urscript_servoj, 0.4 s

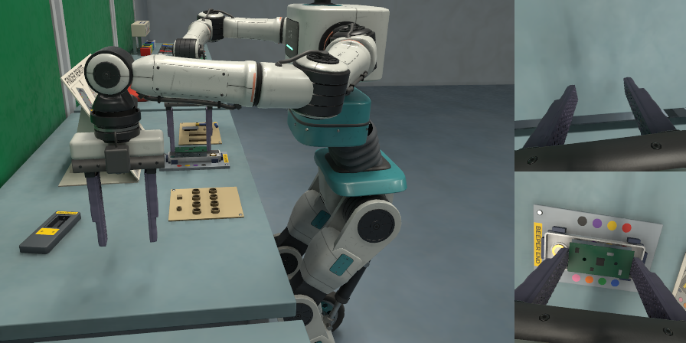R joints 93 14 -98 97 -88 82 -11, 414 -7 849, 0 0 -100, 100 6 0, 88. L joints 81 68 -74 67 -96 96 -85, 482 550 888, 0 0 -100, -99 -12 0, 66. Torso joints 311. Base. Camera 334 1197 1252, -8 -93 -37, -100 8 2
servoj([1.6212, 0.2507, -1.7178, 1.6954, -1.5402, 1.4318, -0.1944]) # right
rq_move(80) # right
servoj([1.4077, 1.1824, -1.2856, 1.1670, -1.6821, 1.6697, -1.4827]) # left
rq_move(123) # left
set_torso([0.311])
set_base([0.000, 0.000, 0.0000])

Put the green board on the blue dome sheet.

servoj([1.5996, 0.2507, -1.7344, 1.6948, -1.5635, 1.4118, -0.1924]) # right
rq_move(84) # right
set_base([0.000, 0.000, -0.0001])
